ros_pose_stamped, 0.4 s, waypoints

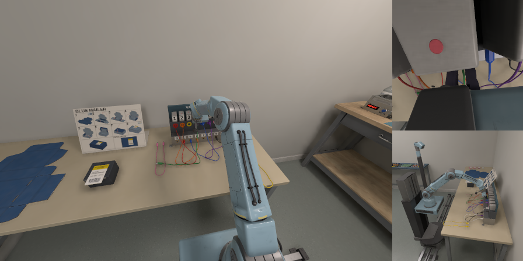R 761 46 152, 45 0 -89, 0 -100 0, 11. Base. Camera 26 170 672, 78 -14 -61, -17 -99 0
pose: {position: {x: 0.7607, y: 0.0464, z: 0.1523}, orientation: {x: -0.973, y: 0.001, z: -0.233, w: 0.002}}
gripper: {position: 0.0114}
base: {forward: 0.0000, left: 0.0000, turn_left: 0.000}

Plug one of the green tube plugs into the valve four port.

pose: {position: {x: 0.7579, y: 0.0464, z: 0.1534}, orientation: {x: -0.973, y: 0.001, z: -0.233, w: 0.002}}
gripper: {position: 0.0256}
base: {forward: 0.0001, left: -0.0001, turn_left: 0.000}
